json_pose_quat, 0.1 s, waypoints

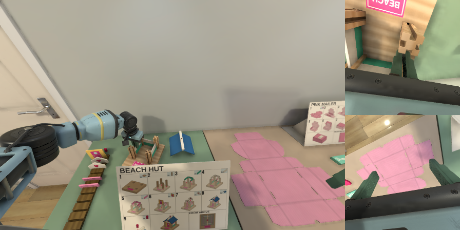R 324 -468 333, 1 -1 -100, 1 100 -1, 110. L 574 267 81, 0 -1 -100, 19 98 -1, 5. Base. Head 5 38. Camera 157 8 662, 79 7 -62, 9 -100 0
{"right": {"position": [0.324, -0.468, 0.333], "rotation": [0.004, 0.004, 1.000, -0.003], "gripper": 0.110}, "left": {"position": [0.574, 0.267, 0.081], "rotation": [0.001, 0.096, 0.995, -0.004], "gripper": 0.005}, "base": [0.000, 0.000, 0.000], "head": [0.088, 0.663]}

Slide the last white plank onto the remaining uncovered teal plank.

{"right": {"rotation": [0.000, 0.000, 1.000, 0.000]}, "left": {"position": [0.574, 0.267, 0.077], "rotation": [0.006, 0.092, 0.996, -0.003], "gripper": 0.020}}
